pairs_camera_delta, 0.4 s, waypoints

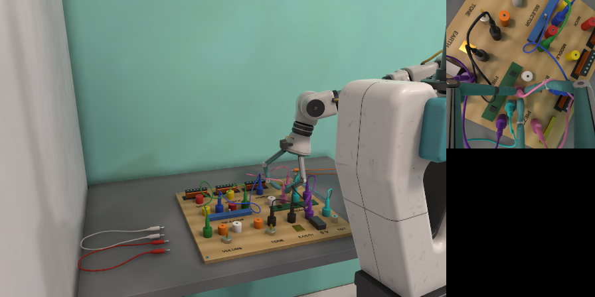R 178 148 1091, -25 94 22, -30 -29 91, 17, tips 0 -15 168, 13 7 168, -13 7 167. Base. Camera 516, -1 -95 -31

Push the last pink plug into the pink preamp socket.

position x=+7 y=-10 z=-2 rotation rx=+4.7 ry=+4.5 rz=-13.7 grip=+1 thumb thumb_x=+0 thumb_y=+0 thumb_z=+0 index index_x=+1 index_y=+1 index_z=+0 middle middle_x=+0 middle_y=+0 middle_z=+0 | base forward=+0 left=+0 turn_left=+0.0
